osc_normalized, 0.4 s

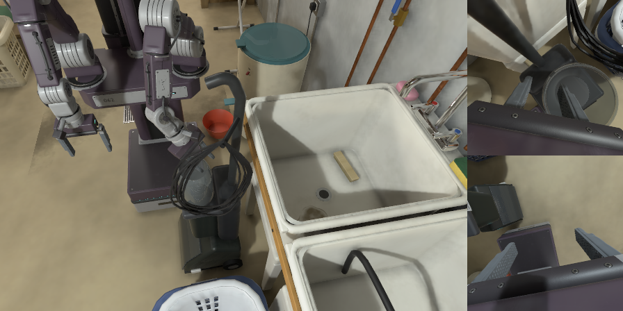R 323 -184 742, 0 0 -100, 0 -100 0, 110. L 413 193 704, 9 43 -90, 62 -73 -29, 50. Camera 1019 164 1567, -58 12 -81, 18 98 2

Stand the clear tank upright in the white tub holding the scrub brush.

[0.000, 0.000, 0.000, 0.000, 0.000, 0.000, -1.00, 0.000, 0.006, 0.002, 0.001, 0.003, 0.001, 0.82]
